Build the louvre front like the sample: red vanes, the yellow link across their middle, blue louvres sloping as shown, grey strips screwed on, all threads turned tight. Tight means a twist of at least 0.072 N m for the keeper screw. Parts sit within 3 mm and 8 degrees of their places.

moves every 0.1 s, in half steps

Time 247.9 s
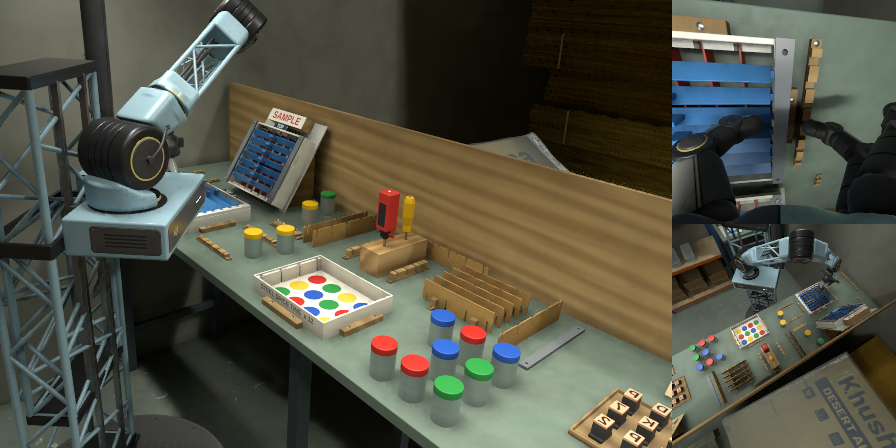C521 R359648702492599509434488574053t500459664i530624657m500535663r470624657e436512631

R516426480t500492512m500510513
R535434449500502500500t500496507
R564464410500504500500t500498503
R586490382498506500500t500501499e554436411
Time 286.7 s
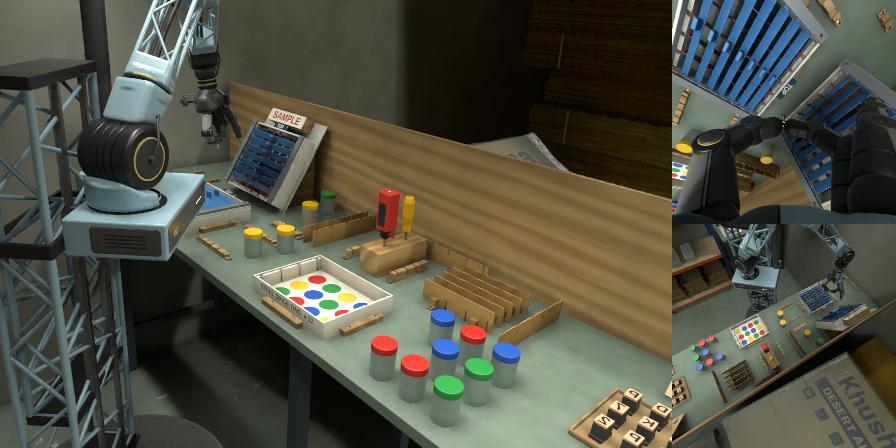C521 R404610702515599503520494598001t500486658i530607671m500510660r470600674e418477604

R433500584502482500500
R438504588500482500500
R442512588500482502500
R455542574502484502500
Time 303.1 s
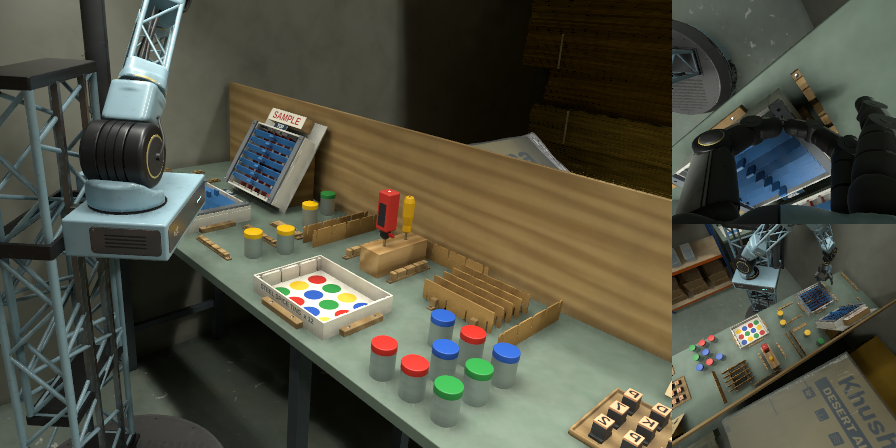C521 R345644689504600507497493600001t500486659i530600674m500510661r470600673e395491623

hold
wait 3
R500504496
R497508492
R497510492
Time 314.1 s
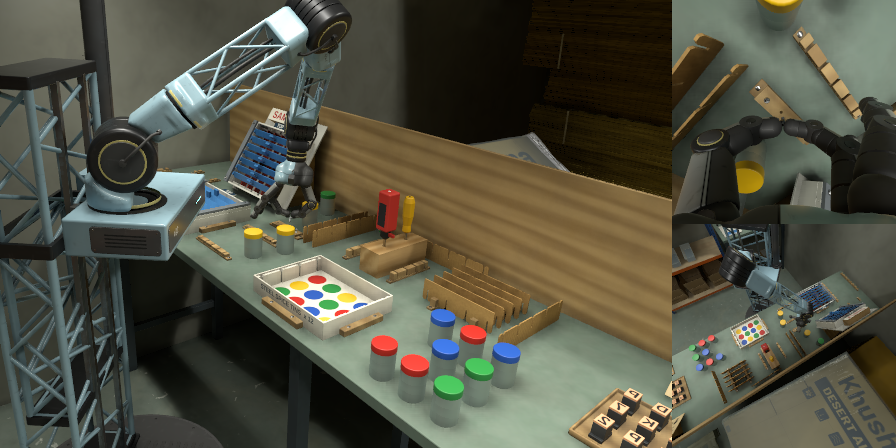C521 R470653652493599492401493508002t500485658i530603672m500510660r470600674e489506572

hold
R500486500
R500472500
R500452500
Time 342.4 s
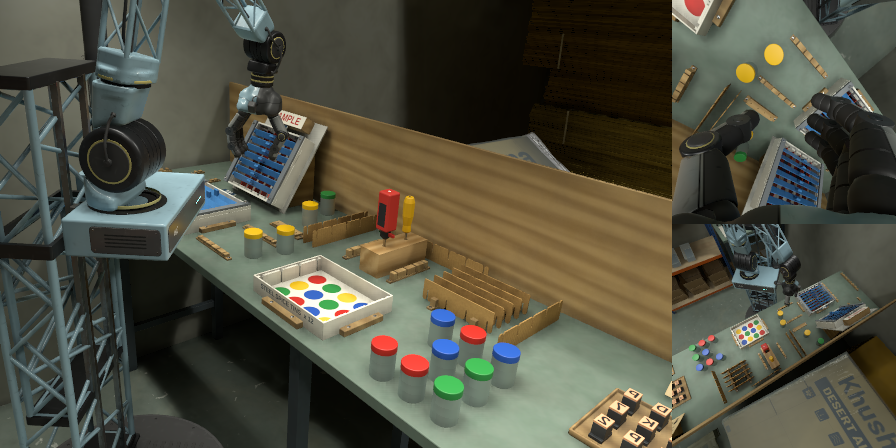C521 R450595625492600505402492517066t500454676i530544678m500543679r470544678e413454541

R573500459498518500500
R573498461500518500500
R573498465500516500500
R576500473500516500500
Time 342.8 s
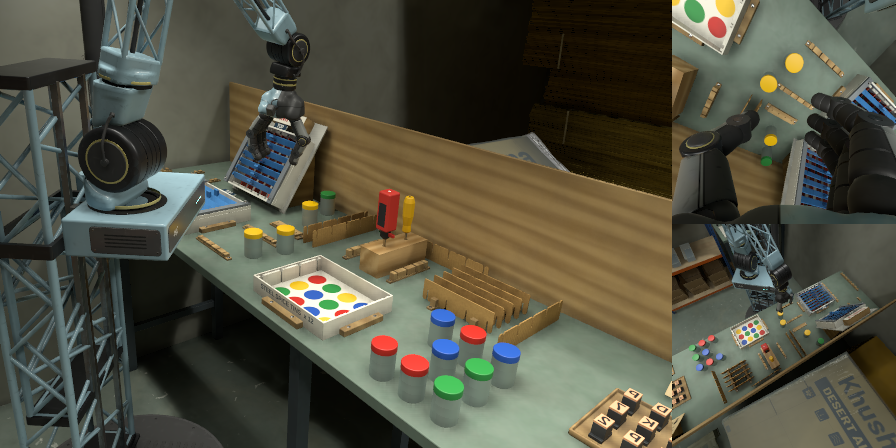C521 R466595617492599506405490529066t500454676i530544678m500543679r470544678e418455539

R580500479498518500500
R580500479498518500500
R578500479500518500500
R578500479500518500500
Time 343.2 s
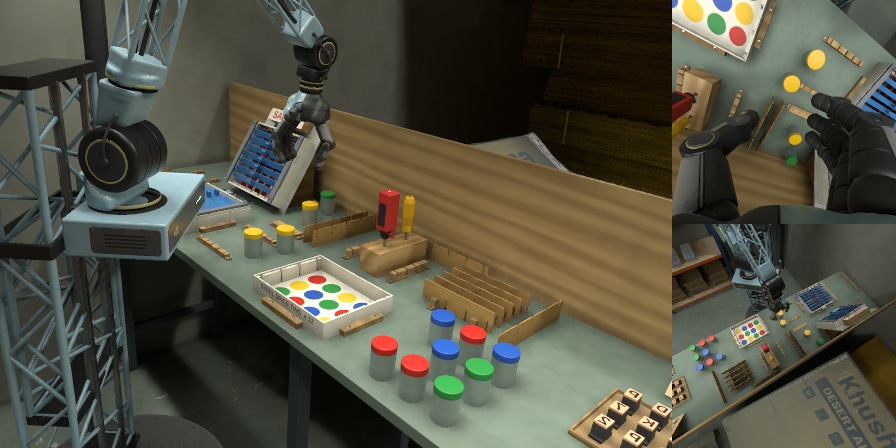C521 R483595612492599507410489541066t500454676i530544678m500543679r470544678e429457536

R579500481500516498500
R579500481498516498500
R579498481498518500500
R580498479500518500500
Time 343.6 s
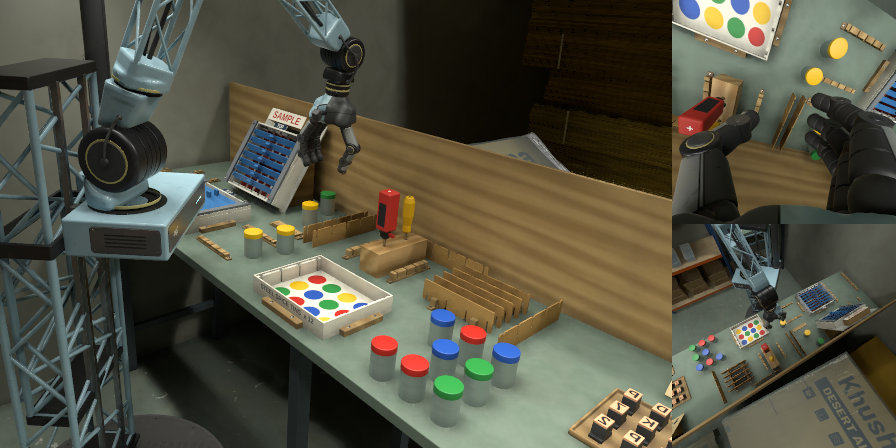C521 R500595608492599507416489553066t500454676i530544678m500543679r470544678e439461533

R580500479500516500500
R576500479500516500500
R579500481498518500500
R578500479498518500500
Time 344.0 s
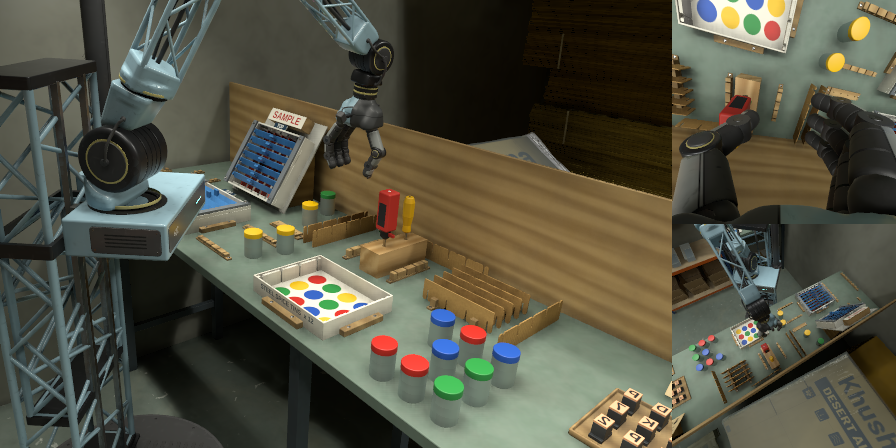C521 R517595603492599508423489563066t500454676i530544678m500543679r470544678e449465532

R578500479500518500500
R578500479500518500500
R575504481500516500500
R571510483500514498500
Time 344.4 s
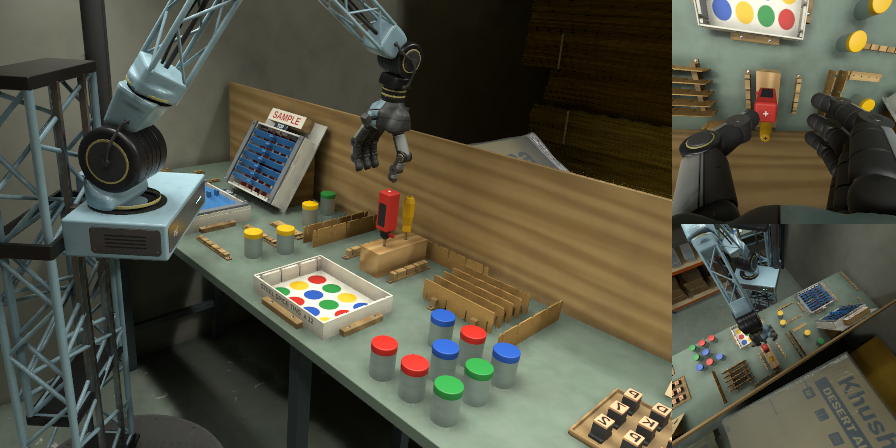C521 R532595600492599508431488571066t500454676i530544678m500543679r470544678e459471530

R549518487498510498500
R522526494
R502522500
hold
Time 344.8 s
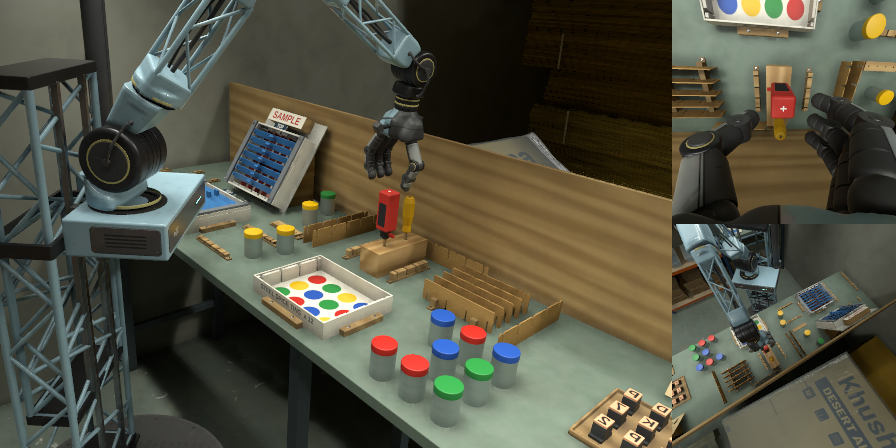C521 R540600598492599508435489575066t500454676i530544678m500543679r470544678e464475531

R500500498
hold
hold
hold
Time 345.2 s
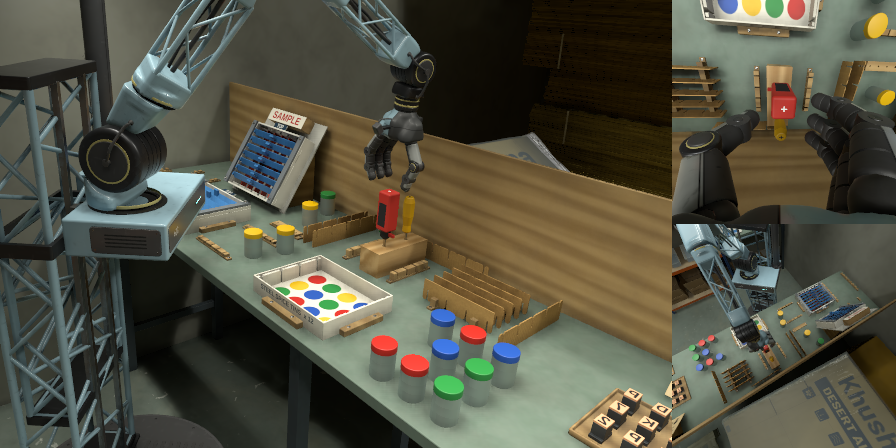C521 R540600597493599508435489575066t500454676i530544678m500543679r470544678e464474531

hold
hold
R498514502502502500500
R498528504
R498544504
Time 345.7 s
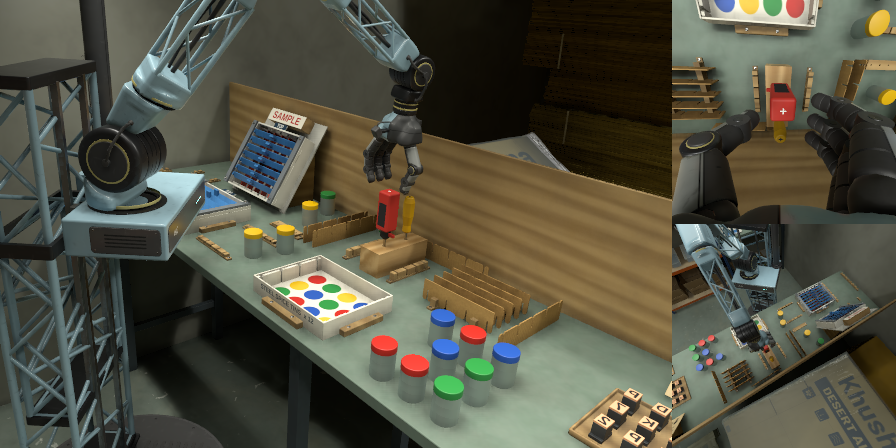C521 R540603598493599509436489576066t500454676i530544678m500543679r470544678e465475531

R500556502
R500564500
R500564500
R498562500
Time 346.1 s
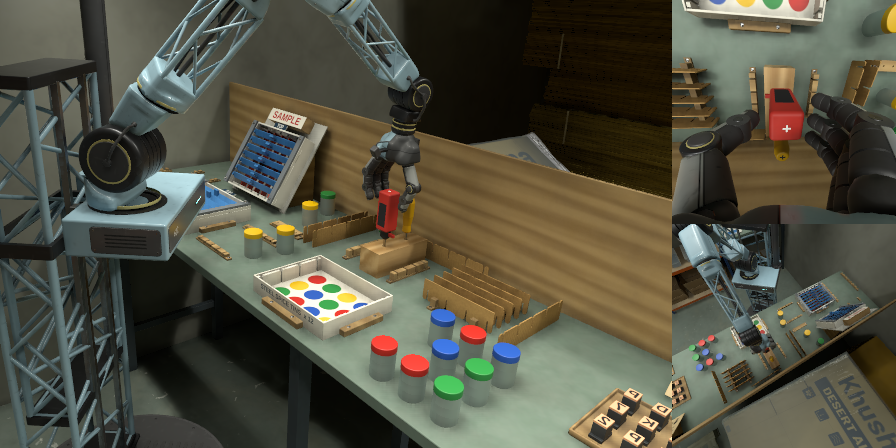C521 R540616598493599509436489576066t500454676i530544678m500543679r470544678e472480532

R500558500
R500546500
R500532500
R498516500
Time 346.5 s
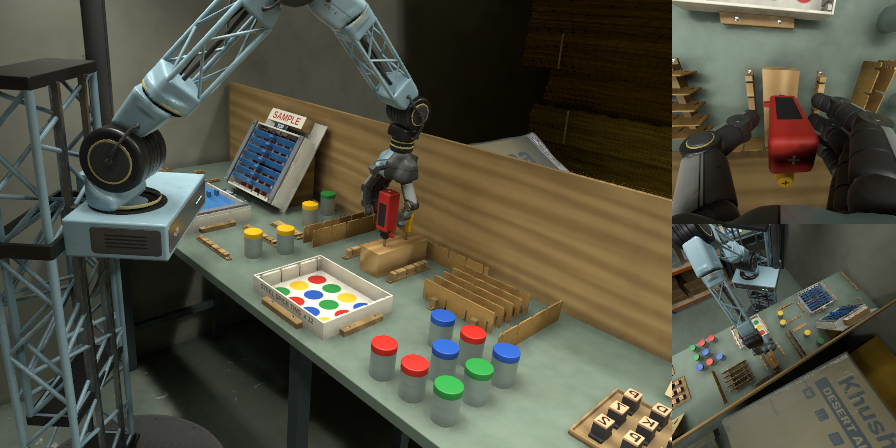C521 R540626598493599509436489576066t500454676i530544678m500543679r470544678e477484533

hold
hold
hold
Rt500504500i500496500m500496500r500496500
Rt500505500i500495500m500494500r500495500
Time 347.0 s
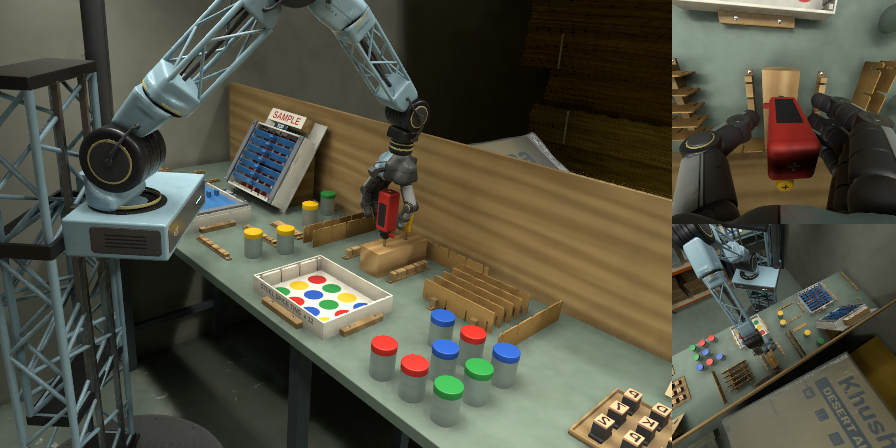C521 R540627598493599509436489576065t500454676i530543678m500542679r470543678e477484533

Rt500505500i500495500r500495500
Rt500505500i500495500m500494500r500494500
Rt500505500i500495500m500494500r500494500
Rt500505500i500495500m500494500r500494500
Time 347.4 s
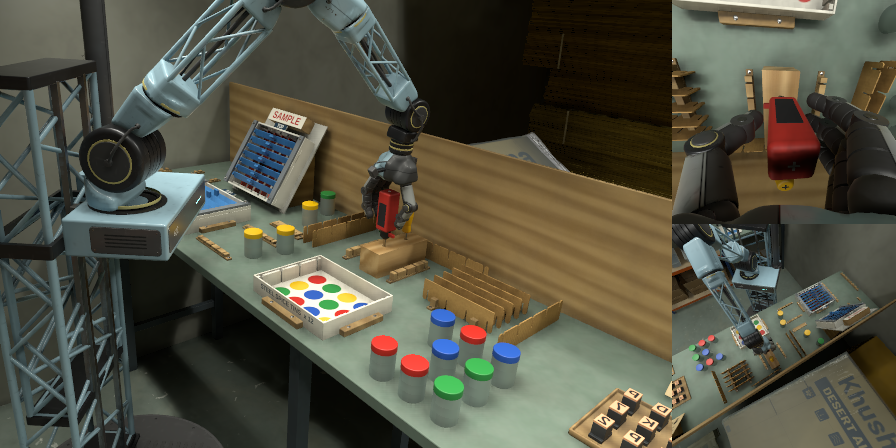C521 R540627598493599509436489576054t500459676i530538678m500536679r470537679e477484533

Rt500506500i500495500m500494500r500494500
Rt500506500i500495500m500494500r500494500
Rt500506500i500495500m500494500r500494500
Rt500506500i500495500m500499500r500494500
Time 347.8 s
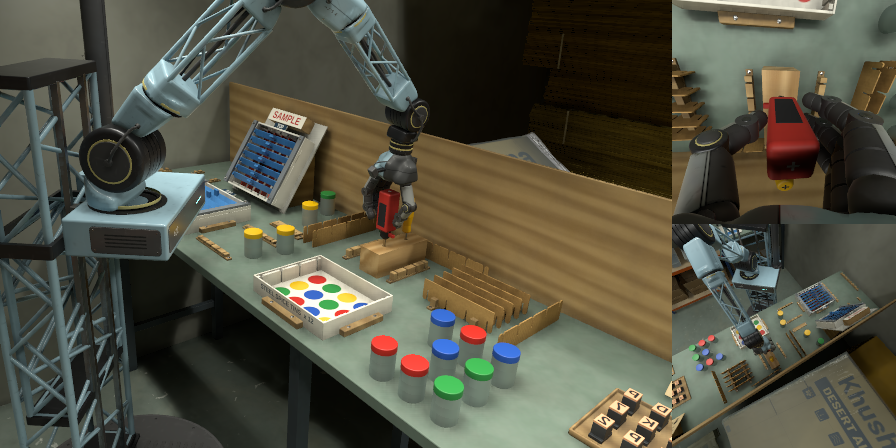C521 R540626598493599509436489576040t500466676i530531678m500530679r470529679e477484533

Rt500502500i500495500m500500499r500494500
Ri500495500r500494500
Ri500495500r500494500
Ri500495500r500494500
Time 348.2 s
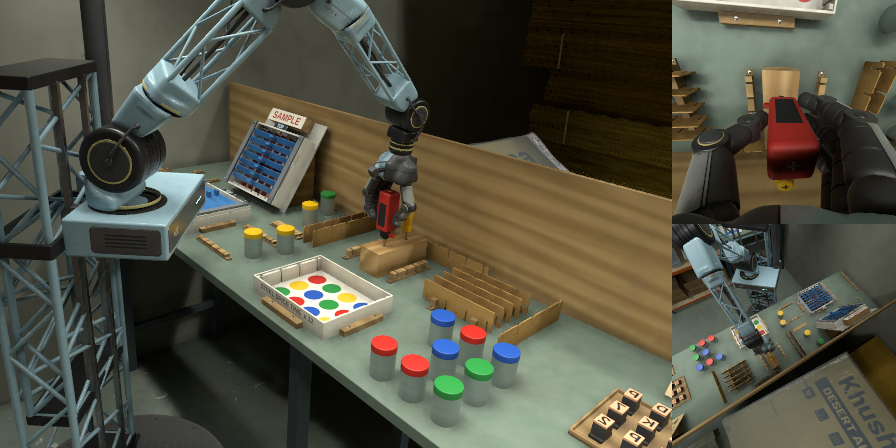C521 R540627598493599509436489576040t500467676i530526678m500531678r470522679e477484533

Ri500494500r500494500
Ri500499500r500494500
Rr500494500
Rt500500499i500501499r500494499
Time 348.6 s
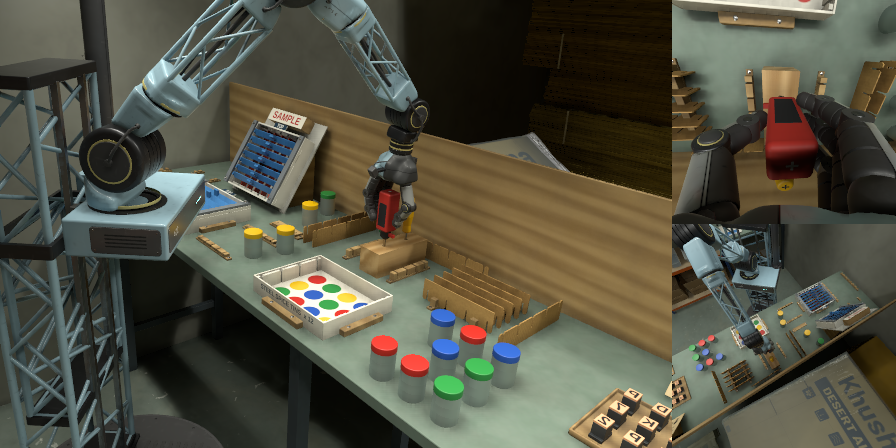C521 R540626598493599509436489576040t500467676i530525679m500531678r470516679e477484533

Rr500494499
Rr500494500
Rr500495500
Rt500504499i500498499m500498499r500499499
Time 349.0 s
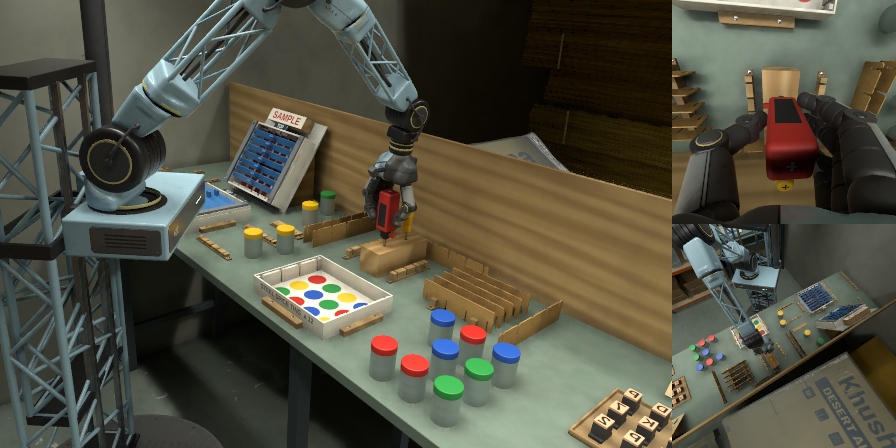C521 R540627598493599509436489576041t500466676i530525678m500530678r470509678e477484533

Rt500510498i500495499m500495499r500498498
Rt500516496i500492498m500491498r500495497
Rt500516495i500491498m500491498
Rt500516495i500490497m500488497r500495498
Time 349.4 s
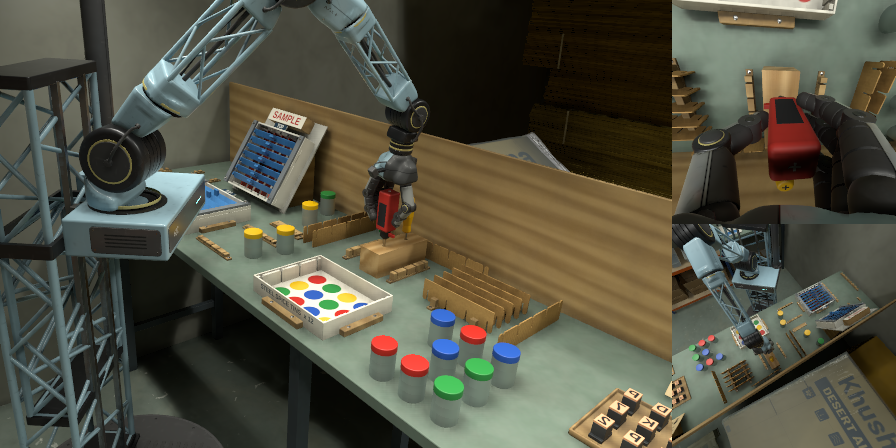C521 R540627598493599509436489576037t500470675i530524678m500530678r470505676e477484533

Rt500516495i500489497m500487497r500496499
hold
Rt500517495i500488497
R500494500t500517494m500486496r500498499
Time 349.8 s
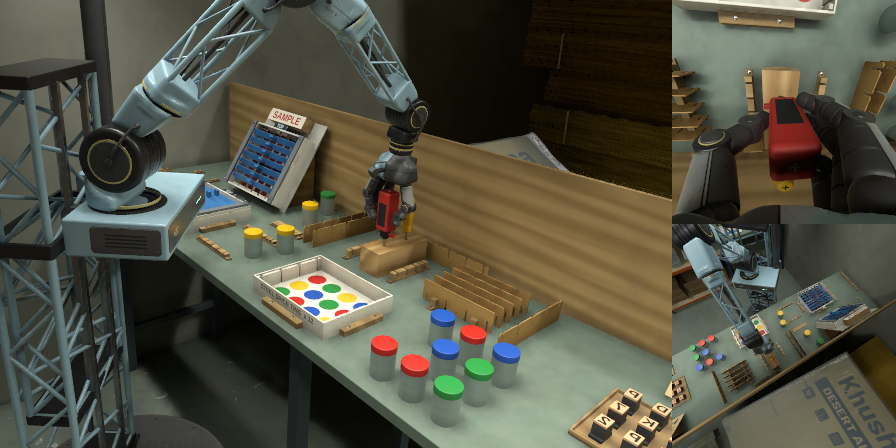C521 R540627598493599509436489576037t500471675i530524678m500531678r470501675e477484533

R500486500t500518494i500487496m500485496
R500474500
R500466500t500519494
R500454500t500520493i500486496m500484496r500498500
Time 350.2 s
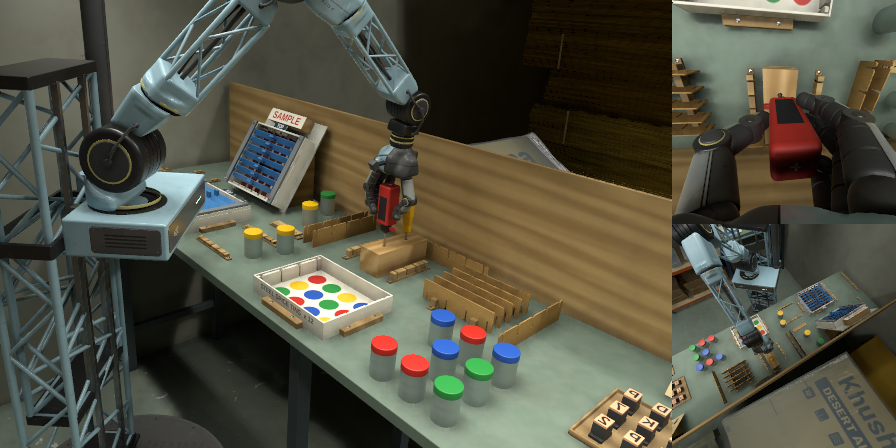C521 R540621598493599509436489576037t500471675i530524678m500531678r470500674e475482532

R500444500t500522492i500485495m500483495r500498499
R498436498r500498499
R500438498
R500448500500500502500m500482495
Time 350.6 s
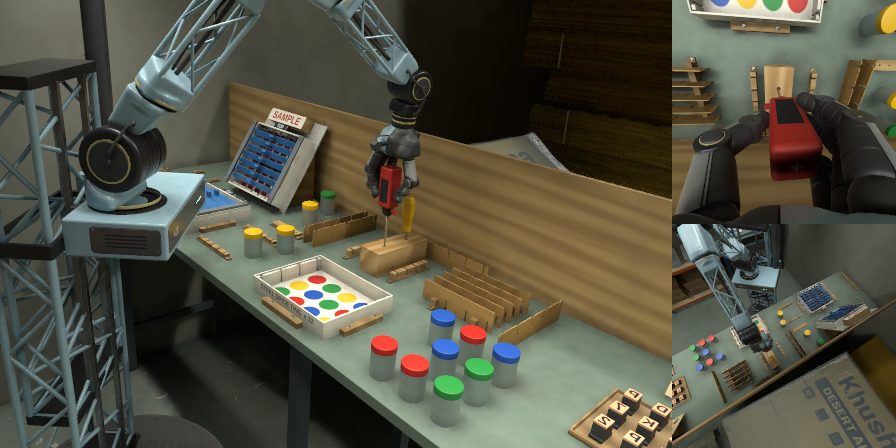C521 R540609598493599509436489576036t500471675i530524678m500531678r470498673e469478531

R500464500
R500480500
R500490498
hold
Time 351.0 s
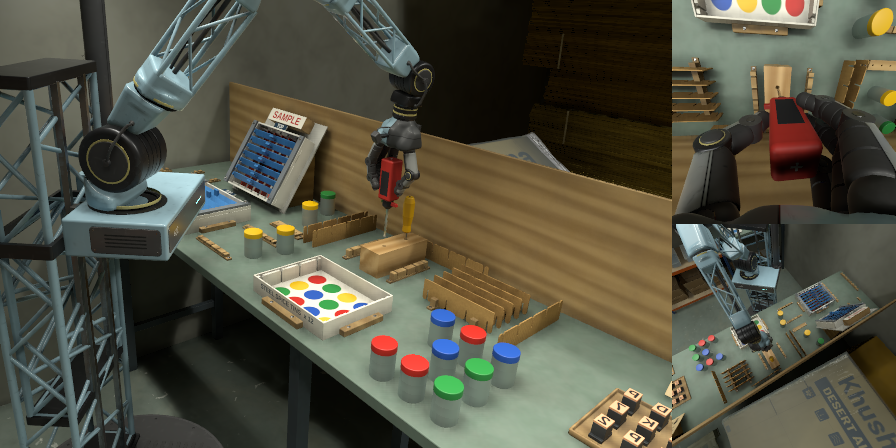C521 R540605598492599509436488576036t500471675i530524678m500531678r470498673e467476531

hold
hold
R500498500
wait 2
R494486503
R485478509
R462482528500498500500
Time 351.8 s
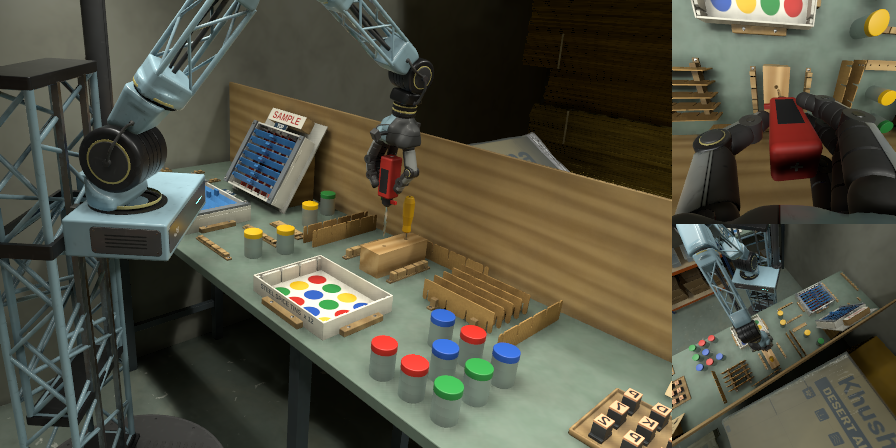C521 R539603599492599509436488576036t500471675i530524678m500531678r470498673e465475531

R438492546500496500500
R419498560500496500500
R410498566500496500500
R408498567500496500500
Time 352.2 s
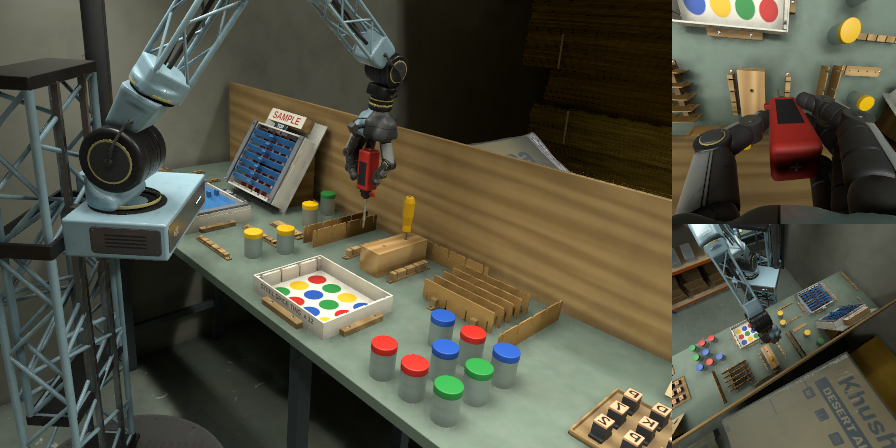C521 R523603611493599509434489574036t500471675i530524678m500531678r470498673e459471536

R406498567500494500500
R406496569502494500500
R406496567502494502500
R408498567
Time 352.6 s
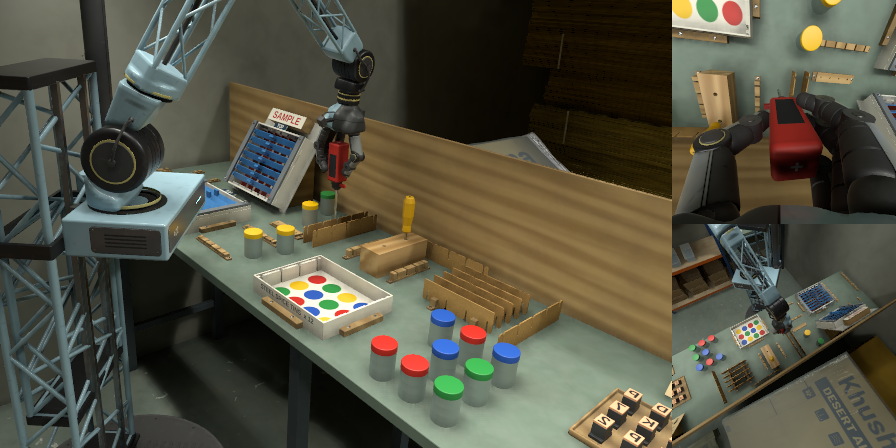C521 R503602625493599509431489571036t500471675i530524678m500531678r470498673e452467542

R408498567500496500500
R406498567500494500500
R406496569502494500500
R408498567502494502500
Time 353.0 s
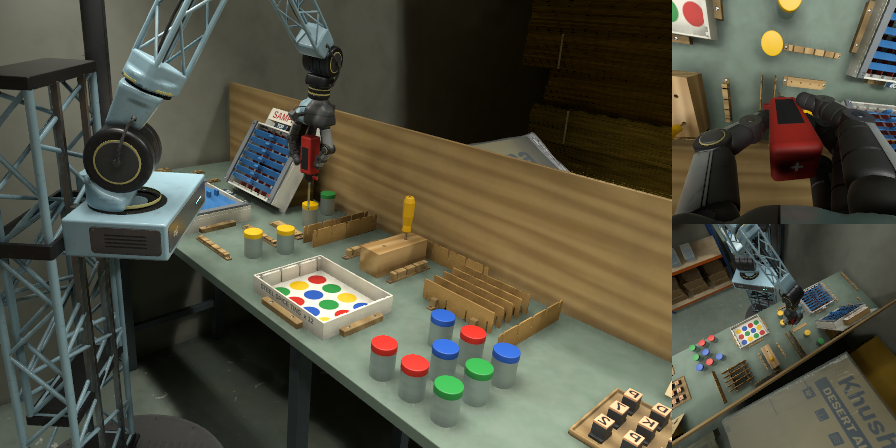C521 R483603640493599509428489569036t500471675i530524678m500531678r470498673e446465550

R408498567500494502500
R408498567
R408496569502496500500
R408496567502494500500
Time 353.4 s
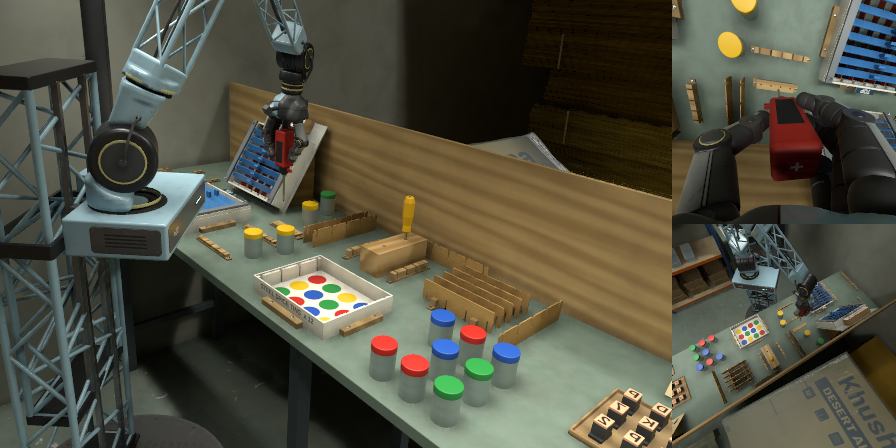C521 R463603654492599508426489566036t500471675i530524678m500531678r470498673e443465558

R408498567502494502500
R406498569502494502500
R410498566
R419502556500496500500
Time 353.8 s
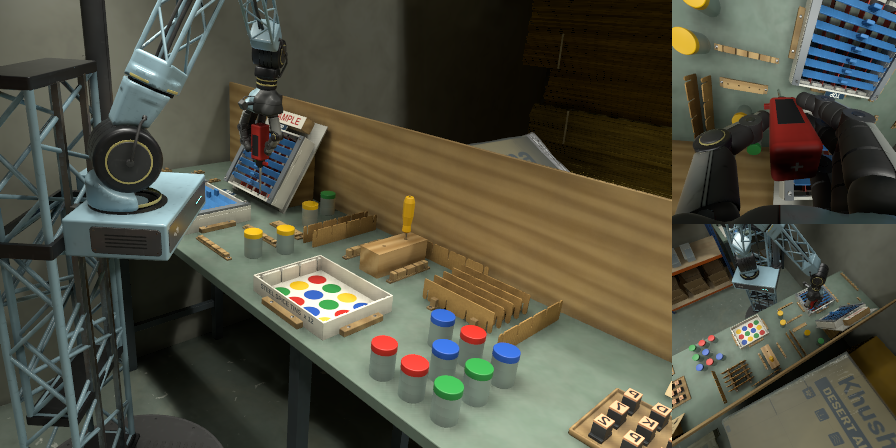C521 R444603669492599508423488563036t500471675i530524678m500531678r470498673e441467568

R436510546500496500500
R464520527
R487524509
R500516498
